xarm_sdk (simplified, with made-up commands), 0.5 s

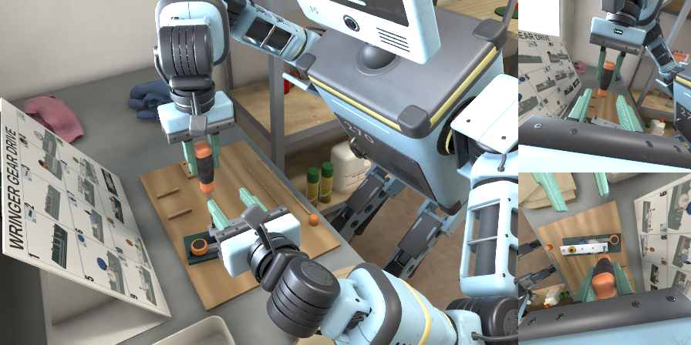R 550 -16 1028, 1 0 -100, 99 -16 1, 29. L 563 96 1026, -9 -99 -7, -100 9 -1, 44. Base. Camera 766 516 1466, -41 -66 -64, -83 56 -4
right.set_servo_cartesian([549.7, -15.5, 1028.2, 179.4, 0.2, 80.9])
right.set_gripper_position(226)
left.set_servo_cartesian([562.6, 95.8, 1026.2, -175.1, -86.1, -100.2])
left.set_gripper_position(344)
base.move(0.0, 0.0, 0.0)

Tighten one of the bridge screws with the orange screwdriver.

right.set_servo_cartesian([549.3, -15.2, 1032.7, 179.8, 0.2, 115.8])
right.set_gripper_position(10)
left.set_servo_cartesian([563.1, 95.7, 1025.9, -174.9, -86.1, -100.4])
base.move(-0.1, 0.2, 0.0)
